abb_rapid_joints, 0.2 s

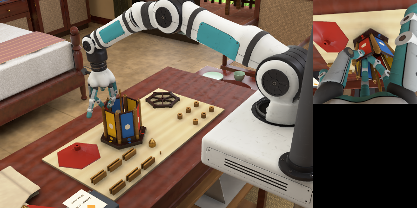R joints 3 69 52 -2 64 146, 743 -39 160, -6 -3 -100, -84 -54 6, 15, tips 0 -15 146, 111 -36 131, 9 12 146, -9 13 147, -113 -36 129. Torso joints 759. Base. Camera -240 844 875, 56 -68 -49, -78 -62 -4
MoveAbsJ [2.6,68.6,51.6,-2.0,63.6,145.6], vmax, fine, tool0;
g_MoveTo 14.7;
Set_thumb [0.0,-15.1,146.4];
Set_index [111.3,-36.2,130.7];
Set_middle [8.8,12.1,146.2];
Set_ring [-9.0,13.1,147.0];
Set_little [-112.7,-36.4,129.1];
Set_torso [758.6];
Set_base [0.0,0.0,0.0];

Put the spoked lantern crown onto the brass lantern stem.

MoveAbsJ [2.7,65.7,52.7,-1.9,65.4,145.4], vmax, fine, tool0;
g_MoveTo 15.0;
Set_thumb [0.0,-15.2,146.4];
Set_index [113.1,-36.9,129.4];
Set_middle [8.8,12.3,146.2];
Set_ring [-9.7,13.3,146.9];
Set_little [-112.3,-36.3,129.5];
